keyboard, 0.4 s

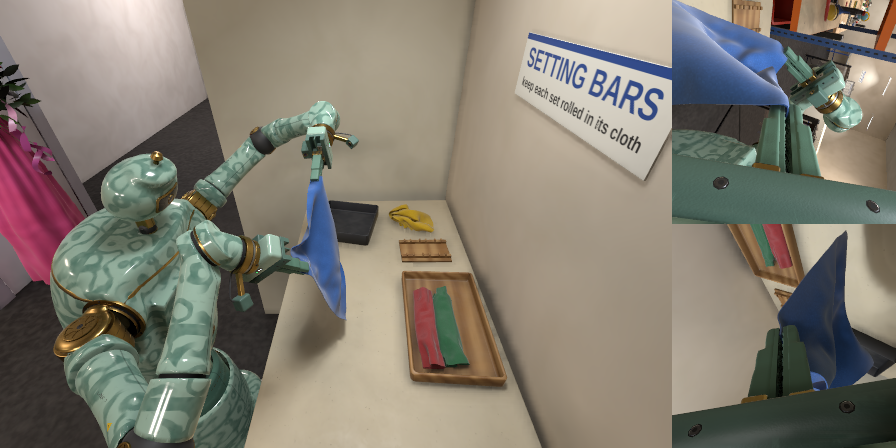R -98 467 516, 66 63 41, -73 67 16, 2. L -71 371 734, -11 42 -90, -12 -90 -41, 2. Base. Camera 786, -3 57 82, 100 5 0

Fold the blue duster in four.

R> a11 r7 s14 k12 e6 j2 x2 L> a15 f41 w9 k2 q3 j2
